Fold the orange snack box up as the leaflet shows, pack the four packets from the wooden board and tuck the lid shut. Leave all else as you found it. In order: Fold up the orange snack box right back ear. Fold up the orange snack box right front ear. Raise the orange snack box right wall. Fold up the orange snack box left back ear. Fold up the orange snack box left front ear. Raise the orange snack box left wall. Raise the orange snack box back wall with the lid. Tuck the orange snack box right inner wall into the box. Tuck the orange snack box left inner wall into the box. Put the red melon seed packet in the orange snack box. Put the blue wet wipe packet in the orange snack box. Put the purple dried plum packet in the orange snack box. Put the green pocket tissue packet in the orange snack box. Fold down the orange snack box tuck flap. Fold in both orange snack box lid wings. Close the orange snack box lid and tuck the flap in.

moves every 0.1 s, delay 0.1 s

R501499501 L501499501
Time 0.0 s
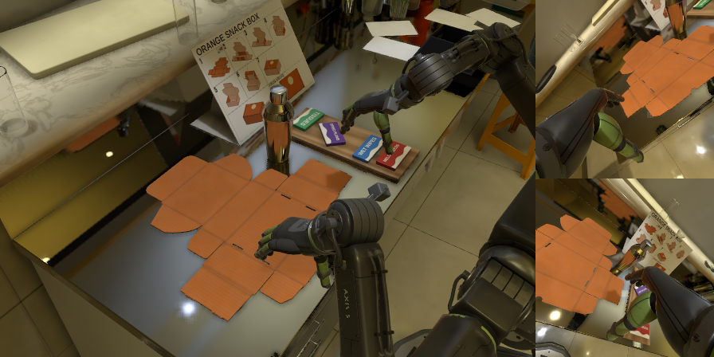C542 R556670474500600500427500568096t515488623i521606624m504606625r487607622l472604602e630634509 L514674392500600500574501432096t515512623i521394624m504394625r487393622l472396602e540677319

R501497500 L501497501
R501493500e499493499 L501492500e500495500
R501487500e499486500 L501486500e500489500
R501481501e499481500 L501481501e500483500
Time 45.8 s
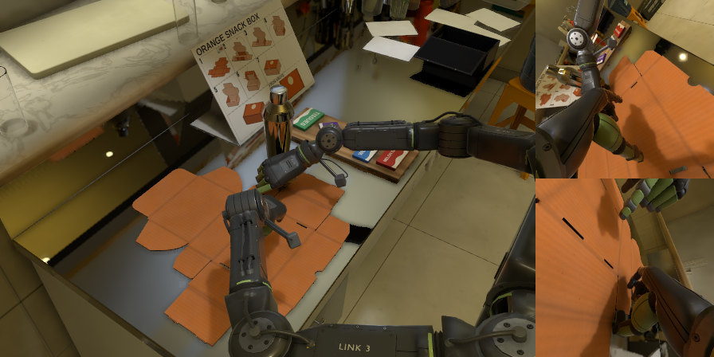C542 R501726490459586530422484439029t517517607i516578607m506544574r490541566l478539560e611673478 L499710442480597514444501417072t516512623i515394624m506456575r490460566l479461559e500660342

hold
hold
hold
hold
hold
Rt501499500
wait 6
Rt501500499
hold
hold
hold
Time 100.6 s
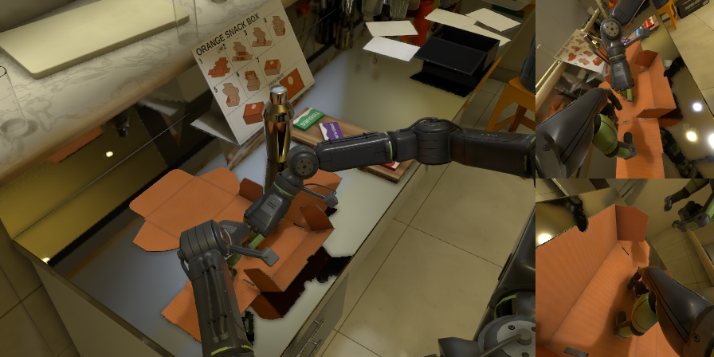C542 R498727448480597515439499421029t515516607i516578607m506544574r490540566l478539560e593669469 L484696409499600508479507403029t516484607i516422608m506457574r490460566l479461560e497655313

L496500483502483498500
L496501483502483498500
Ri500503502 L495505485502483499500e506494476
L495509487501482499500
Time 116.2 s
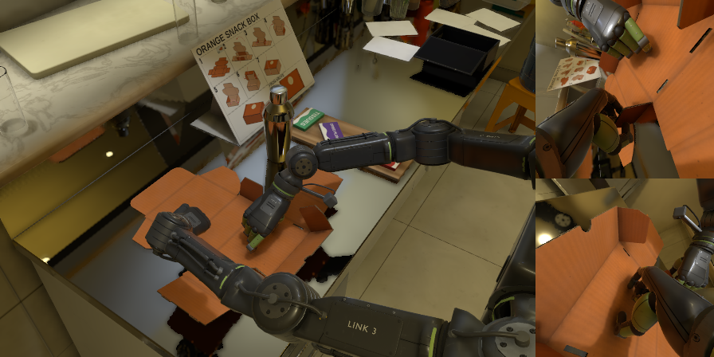C542 R497727448480597514439499421029t514516607i516578608m506544574r490540566l478539560e593670469 L453715443461587531438500421000t517465607i519446608m507457574r490460566l479461560e507661360

Lt500501499i500501499
Ri500501501 Lt501494496i501507495m500500498r500500499l500500498
Lt502487491i503513490m500500497r500500497l501500497
Lt503482489i504517488m500500497
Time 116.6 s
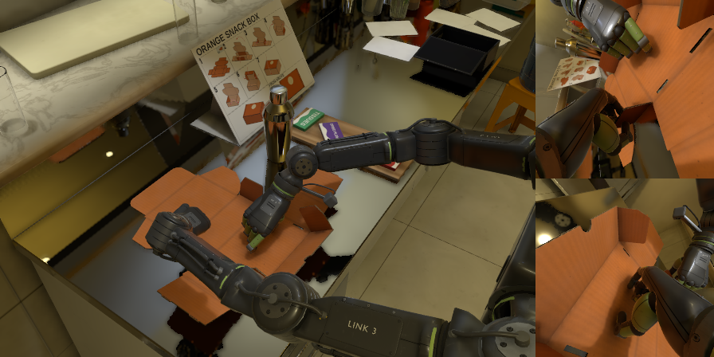C542 R497727448480597514439499421029t514516607i516578608m506544574r490540566l478539560e593670469 L453715443461587531438500421000t518463606i519448608m507457573r490460565l479461558e508661361

Lt502483490i504516488m500500497r500500497l501499497
Lt502482490i504517488m500500497r500500497
Lm500500497l500500498
Li504517487m500500497r500500497l500500498
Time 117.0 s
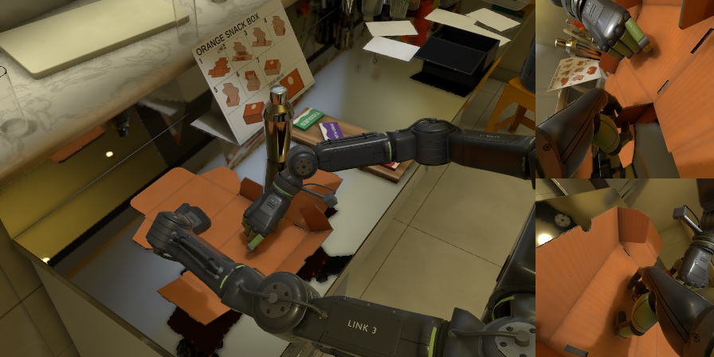C542 R497727448480597514439499421029t514516607i516578607m506544574r490540566l478539560e593670469 L454715443461587531438500421000t518463606i519448608m507456570r490460561l479460556e508661361

Lt502483489m500500497l500500498
hold
Lm500500497r500499498l500499498
hold
hold
Lm500500497r499499498l500499499
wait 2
Lm500500497r500498499
L500498498
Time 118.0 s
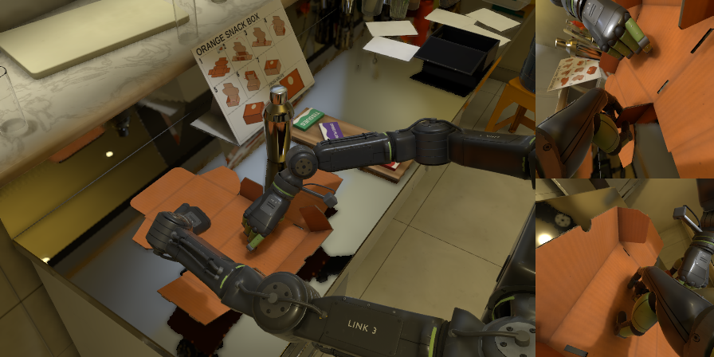C542 R497727448480597514439499421029t514516607i516578607m506544574r490540566l478539560e593670469 L454715443461587531438500421000t518463606i519449608m507454566r490458556l478458551e508661361

L503494496
L506492494501500500500
L508492493
L509493492
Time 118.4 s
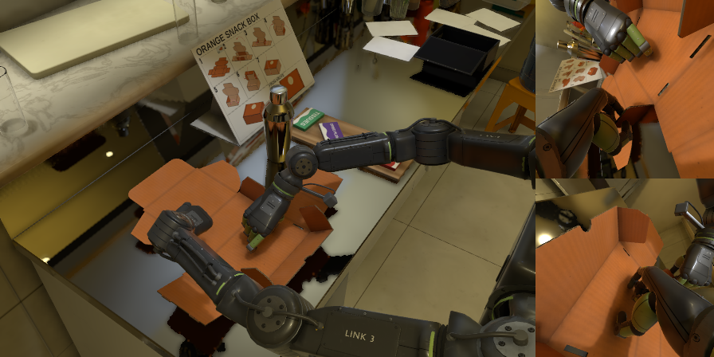C542 R497727448480597514439499421029t514516607i516578607m506544574r490540566l478539560e593670469 L455713442460586531438500421000t518463606i519449608m507453564r490457556l478458551e505663354

L510493492
L511493493
L512494493500500500500
L512496492
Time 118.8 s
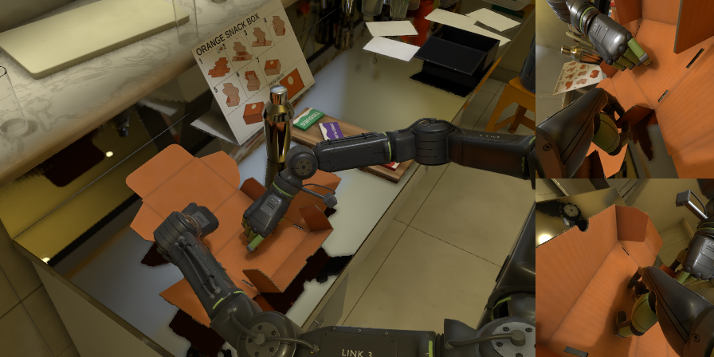C542 R497727448480597514439499420029t515517607i516578607m506544574r490540566l478539560e593670469 L459711439460586532438500421000t518463607i519449608m507454563r490457556l478458551e502665345

L512497491
L513499491
L513501491
L512503491
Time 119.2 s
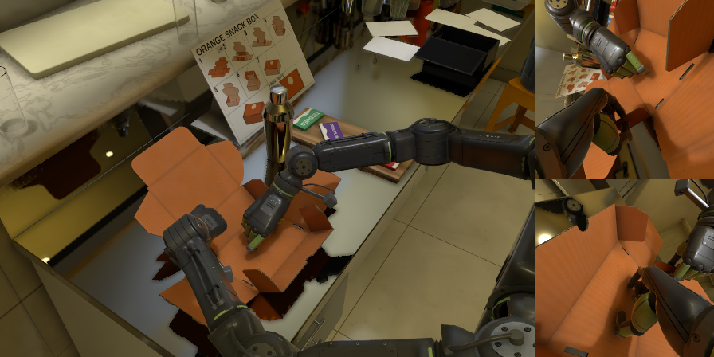C542 R497727448480597514439499420029t515517607i516578607m506544574r490540566l478539560e593670469 L463709436459585532438500421000t517463607i519449608m507454562r490457556l478458551e501666338

L512504491
L512506491
Rt503496504 L511508491500500500500
L510509491e500502485
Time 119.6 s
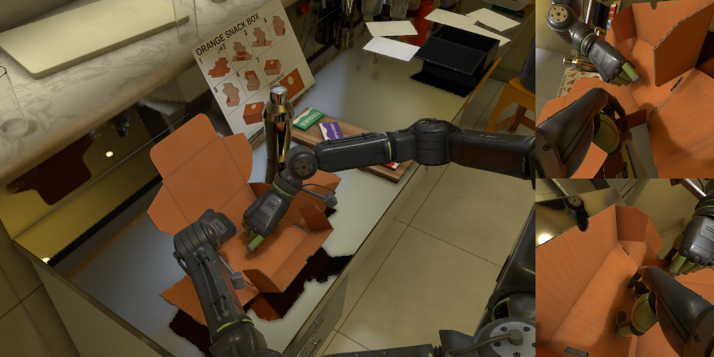C542 R497727448480597514439499420029t515517607i516578607m506544574r490540566l478539560e593670469 L468709432459585532438500421000t517463607i519449608m507454563r490457556l478458551e500667332

L510510492e500501488
L508509494
Rt502496504
L501505499
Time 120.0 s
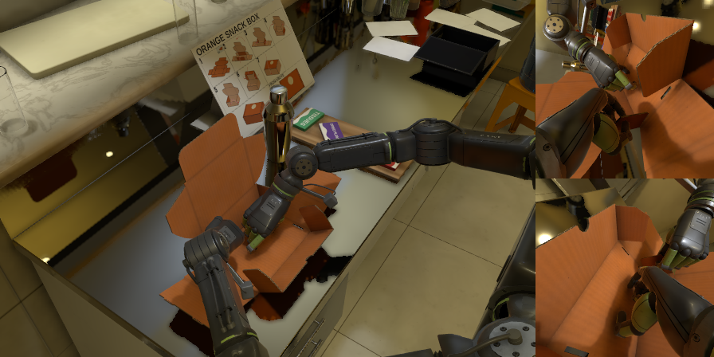C542 R497727448480597514439499420029t515517607i516578607m506544574r490540566l478539560e593669469 L472712429459585533438500421000t517463607i519449608m507454563r490457556l478458551e500668327

hold
hold
L500506500498500496500
L501510501496500490500
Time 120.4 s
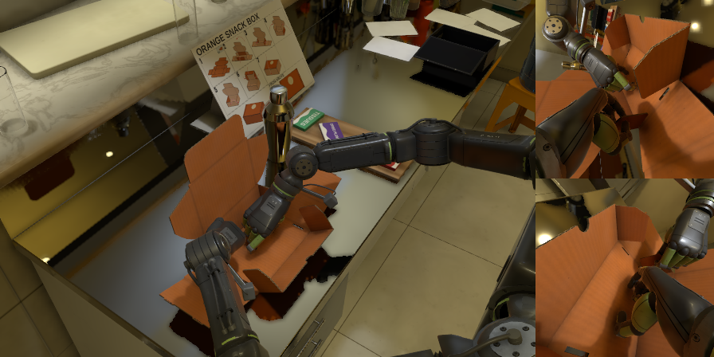C542 R497727448480597514439499421029t514517607i516578607m506544574r490540566l478539560e593670469 L472712429459585533438501421000t517463607i519449608m507454563r490457556l478458551e500668326

L502513501495501485500
L502515502495501484500
Ri499500502 L501517503494501484500
R504523502 L502519502494502483500
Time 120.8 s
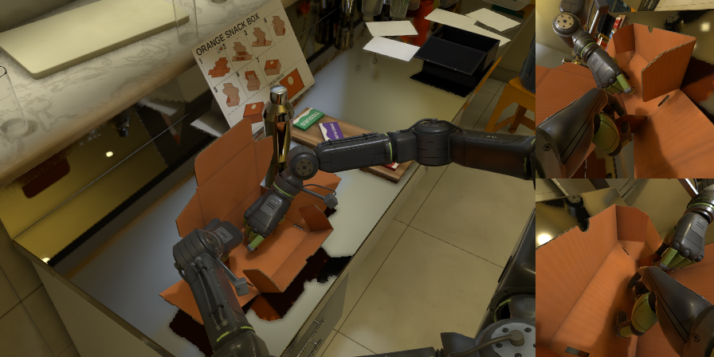C542 R497727448479597515439499421029t514517607i516578607m506544574r490540566l478539560e593670469 L474713429475592529438508422000t517464606i519450607m507453562r490457556l478458551e501669332

L502521502494502482500
L501524502493502482500
R503524502 L501525502494501485500
R503525502i500500501 Lt504479487m499502501
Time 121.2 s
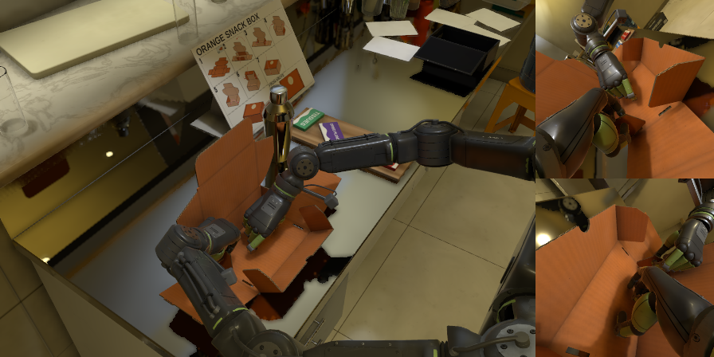C542 R498727448479597514439498421029t514517607i516578608m506544574r490540566l478539560e592670469 L477713429497597524439517423000t516466607i520451607m507453561r490457556l478458551e502667342

L498526499
hold
hold
L498526499497501495500
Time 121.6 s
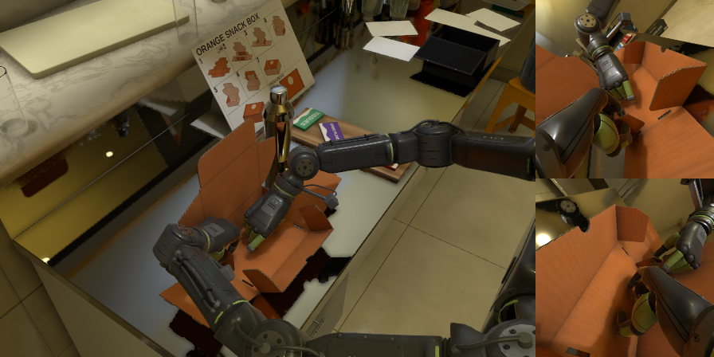C542 R498727448479597514439498421029t513517607i516578608m506544574r490540566l478539560e592670468 L478714430500597523440518422000t516466608i520451607m506454561r490457556l478458551e503667345

hold
hold
R499508502500500499500t503492506i499503504
R502511501499499498500i499503505
